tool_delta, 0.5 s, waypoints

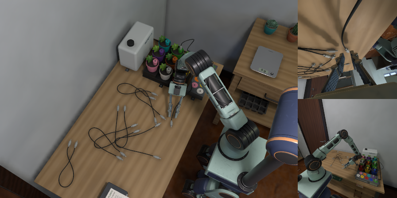R 147 1456 733, -14 73 -67, 98 -1 -22, 24. Base. Camera 1511, 0 87 50, 100 0 0

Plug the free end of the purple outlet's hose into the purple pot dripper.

R504497542489487488500 B500500500
